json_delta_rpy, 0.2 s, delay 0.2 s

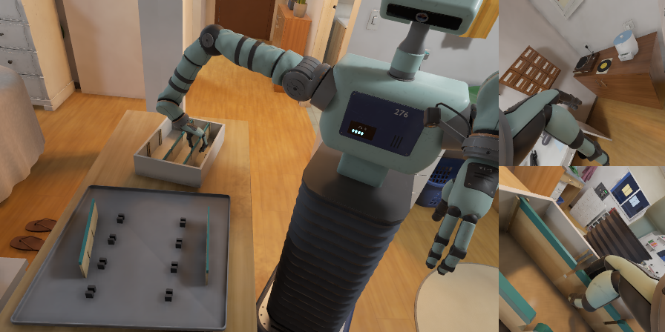R 32 -592 52, 1 5 -100, -35 94 4, 19, tips 13 24 104, 18 55 105, 3 55 105. L 497 116 443, 0 0 -100, -100 0 0, 81, tips 13 10 103, 18 -89 104, 3 -90 105. Base. Camera 892 -13 749, -75 -30 -59, -45 88 12

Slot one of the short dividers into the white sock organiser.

{"right": {"position": {"x": 0.9, "y": 0.3, "z": 44.8}, "middle": {"middle_x": 0.0, "middle_y": 0.9, "middle_z": 0.0}}}
